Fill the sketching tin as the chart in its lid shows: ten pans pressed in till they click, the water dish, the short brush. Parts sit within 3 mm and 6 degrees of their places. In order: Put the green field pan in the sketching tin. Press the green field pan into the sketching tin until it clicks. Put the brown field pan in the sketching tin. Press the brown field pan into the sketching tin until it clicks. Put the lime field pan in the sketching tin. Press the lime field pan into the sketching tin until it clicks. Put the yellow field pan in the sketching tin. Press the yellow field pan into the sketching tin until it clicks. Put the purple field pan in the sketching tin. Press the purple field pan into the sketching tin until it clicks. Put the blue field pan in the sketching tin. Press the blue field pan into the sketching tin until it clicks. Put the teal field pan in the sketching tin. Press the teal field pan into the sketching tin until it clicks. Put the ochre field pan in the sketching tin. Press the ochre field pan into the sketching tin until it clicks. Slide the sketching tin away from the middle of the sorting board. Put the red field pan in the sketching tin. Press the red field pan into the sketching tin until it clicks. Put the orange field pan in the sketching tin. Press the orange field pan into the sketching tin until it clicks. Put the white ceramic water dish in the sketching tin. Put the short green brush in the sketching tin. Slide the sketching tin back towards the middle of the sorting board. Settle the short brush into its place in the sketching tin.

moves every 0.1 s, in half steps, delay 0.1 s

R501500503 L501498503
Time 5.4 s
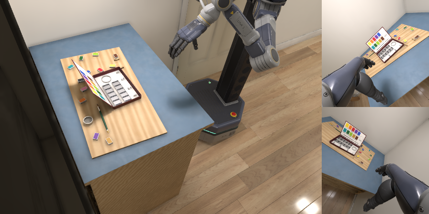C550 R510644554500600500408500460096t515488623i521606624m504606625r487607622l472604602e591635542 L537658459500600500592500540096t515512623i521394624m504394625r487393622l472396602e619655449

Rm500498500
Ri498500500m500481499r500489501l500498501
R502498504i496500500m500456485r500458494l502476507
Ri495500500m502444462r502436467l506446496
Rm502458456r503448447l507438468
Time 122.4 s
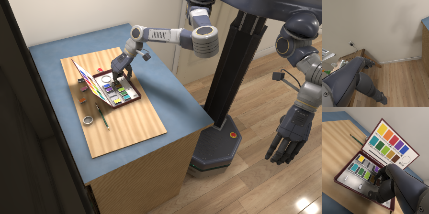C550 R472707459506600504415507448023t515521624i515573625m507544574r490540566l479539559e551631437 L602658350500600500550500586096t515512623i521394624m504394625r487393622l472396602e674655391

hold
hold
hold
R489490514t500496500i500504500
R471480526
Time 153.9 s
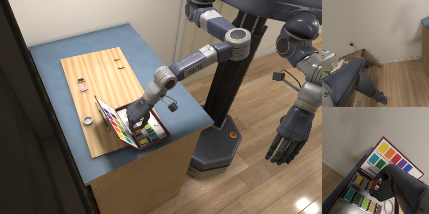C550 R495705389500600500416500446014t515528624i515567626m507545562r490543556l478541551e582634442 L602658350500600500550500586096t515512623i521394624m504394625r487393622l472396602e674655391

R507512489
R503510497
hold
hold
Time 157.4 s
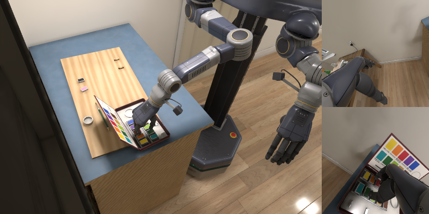C550 R502708390505600503416506447023t515521624i515574626m507543573r490541563l478540557e585635443 L602658350500600500550500586096t515512623i521394624m504394625r487393622l472396602e674655391

R500520502r500500502
R501526502l501500501
R503528505503500497500i500501500r500499501
R505522505i500503500r500499501
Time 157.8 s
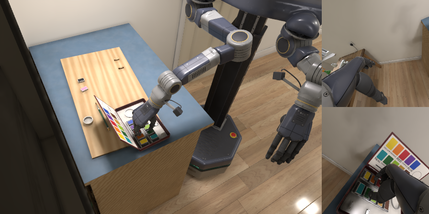C550 R501709390504600502415504447021t515521624i515571625m506543573r490541565l478540558e584637443 L602658351500600500550500586096t515512623i521394624m504394625r487393622l472396602e674655391

R505510505l500499501
R503498505
R501488504i500502501m500500501e494484499
R501486504
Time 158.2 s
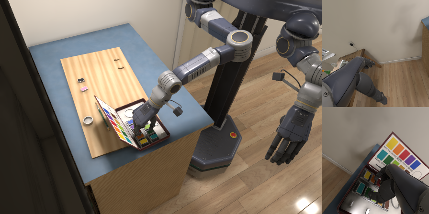C550 R501709390505600503415506447022t515521625i515573625m506543574r490540566l479539559e585637443 L602659350500600500550500586096t515512623i521394624m504394625r487393622l472396602e674656391

hold
Ri500499500
Ri500498500
R498496501t500496500i500503500
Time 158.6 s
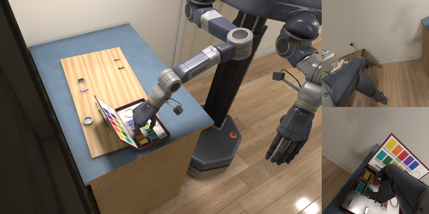C550 R502707390506600504416507447023t515521625i515574626m506543574r490540566l479539560e585635443 L602658350500600500550500586096t515512623i521394624m504394625r487393622l472396602e674655391

R497478503500498500500t500492500i500507500
R493452504500494500500
R482430508501488502500
R468416515503480503500
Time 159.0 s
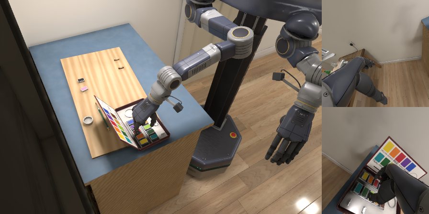C550 R501702390506600504417507445032t515515625i515580626m506543574r490540566l479539560e584632443 L602658350500600500550500586096t515512623i521394624m504394625r487393622l472396602e674655391

R455416518503472505500e467476490
R444424520504466507500e458490486
R435434524504464507500e444494483
R427440524503464507500e430484484
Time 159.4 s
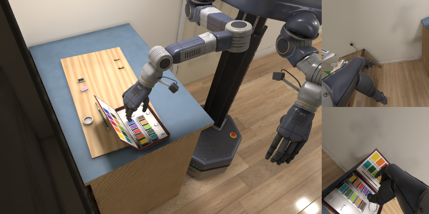C550 R492685394500600507429505430034t515513625i515581626m506543575r490540566l479539560e578625442 L602658350500600500550500586096t515512623i521394624m504394625r487393622l472396602e674655391

R420448524503462507500
R416454523503464507500
R413462519501464506500
R410470514501464506500e396478504
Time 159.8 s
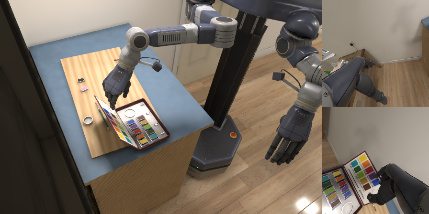C550 R474673398493599509451504413034t515513625i515581626m506543575r490540566l479539560e562620439 L602658350500600500550500586096t515512623i521394624m504394625r487393622l472396602e674655391

R407484509500464508500
R406500505500464508500
R411522504498464508500
R417542503498464508500
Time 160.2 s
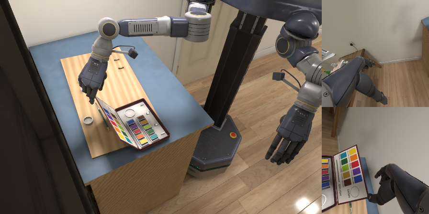C550 R454669400485599507476503403034t515513625i515581626m506543575r490540566l479539560e538619441 L602658350500600500550500586096t515512623i521394624m504394625r487393622l472396602e674656391

R429560506496464507500
R442574511496464507500e416544534
R462586514496466509500e434544528
R482592514496468507500e458550521
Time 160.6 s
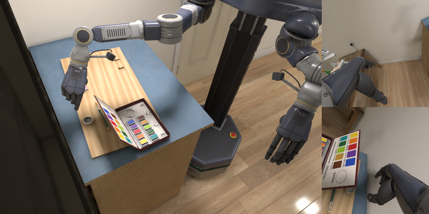C550 R437682400479598501504502400034t515513625i515581626m506543575r490540566l479539560e517627447 L602658350500600500550500586096t515512623i521394624m504394625r487393622l472396602e674656391

R503590515497476505500e480548508
R518580512497486503500e501536496
R520558509498494501500e506524493
R517536506
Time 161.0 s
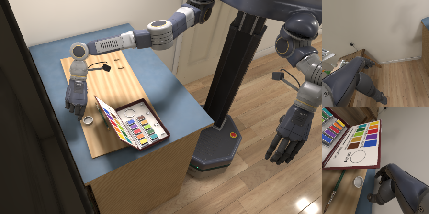C550 R436701403475597495522500402034t515513625i515581626m506543575r490540566l479539560e512636449 L602658351500600500550500586096t515512623i521394624m504394625r487393622l472396602e674655391

R511522507
R507512504
hold
R503500503
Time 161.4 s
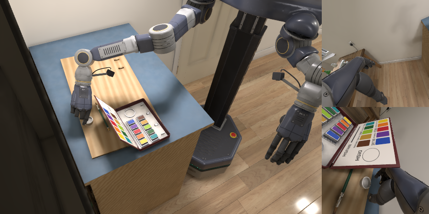C550 R438707403475597494523500403034t515513625i515581626m506543575r490540566l479539560e514638447 L602658350500600500550500586096t515512623i521394624m504394625r487393622l472396602e674656391

hold
hold
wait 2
R502498500
hold
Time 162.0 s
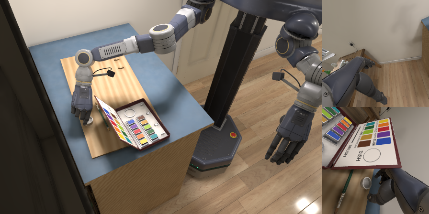C550 R439707404475597494523500403034t515513625i515581626m506543575r490540566l479539560e514638447 L602658350500600500550500586096t515512623i521394624m504394625r487393622l472396602e674655391

hold
hold
R506506501500498500500
R510514502
R512520503
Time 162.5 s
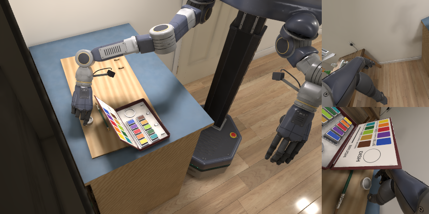C550 R439708403475597494523500403034t515513625i515581626m506543575r490540566l479539560e514638447 L602658350500600500550500586096t515512623i521394624m504394625r487393622l472396602e674655391

R513522505
R511518505
R508510502
R503504503
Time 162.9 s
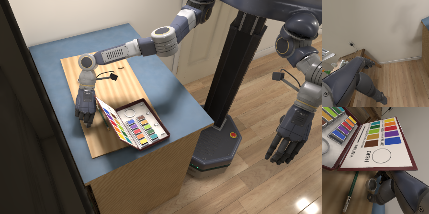C550 R441712404475597494524500403034t515513625i515581626m506543575r490540566l479539560e516640446 L602658350500600500550500586096t515512623i521394624m504394625r487393622l472396602e674656391

hold
hold
hold
Rt500506500i500495500
hold
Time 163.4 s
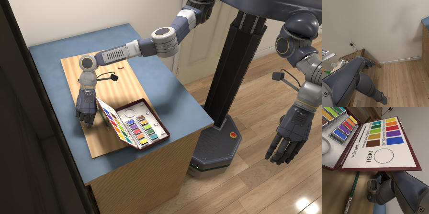C550 R442713404475597494524500403034t515513625i515581626m506543575r490540566l479539560e516640446 L602658350500600500550500586096t515512623i521394624m504394625r487393622l472396602e674655391

Rt500506500i500495500
Rt500505500i500494500
Ri500494500
Rt500504500i500494500
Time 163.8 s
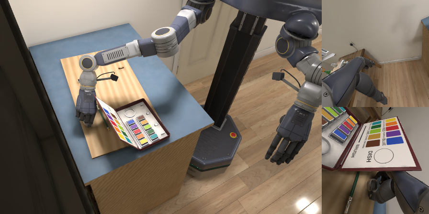C550 R442713404475597494524500403024t515520625i515574626m506543574r490540566l479539560e516640446 L602658350500600500550500586096t515512623i521394624m504394625r487393622l472396602e674656391

Rt500504500i500497500
Ri500495499m500500499
Rt501508498i501491498m500500498r500500498l500501498
Rt501513497i501486497m500500497r500500497l501500497
R498492501m500500497l501501497
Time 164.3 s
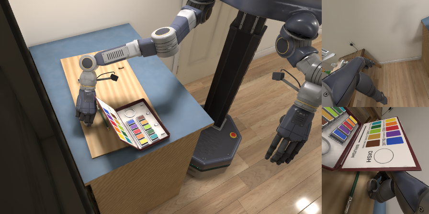C550 R442713404475597494524500403021t515521625i515571626m506543573r490540566l479539559e516640446 L602658350500600500550500586096t515512623i521394624m504394625r487393622l472396602e674656391

R490478500t501514497i502486497m500500497r500500497l501501497
R481458502m500500497r500500497
R472438506m500500497r500500497l500500498e475476517
R470432524m500500497r500500497l500500498e475468519
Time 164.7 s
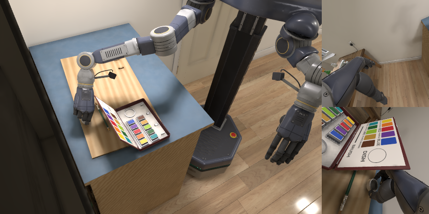C550 R439708403475597494524500403020t515522624i515571626m506543570r490540562l479540555e514639447 L602658350500600500550500586096t515512623i521394624m504394625r487393622l472396602e674656391

R478442550e480468514
R497456573500496500500m500500497r500501497l500501498e497466505
R521466587500494500500
R546472583500494500500
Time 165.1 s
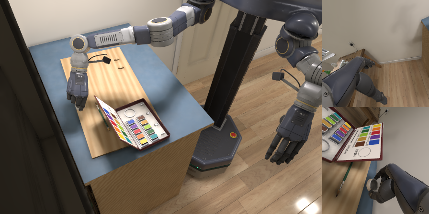C550 R435696413475597493525500403020t515522624i516571626m506543566r490540559l479540553e512631449 L602658350500600500550500586096t515512623i521394624m504394625r487393622l472396602e674655391

R570476568500492500500m500501498r499501498l500501498e546464480
R586480543502492500500e561464475
R596488519502492499500e572472474
R601500497502492499500m500501499r500502499e580482474
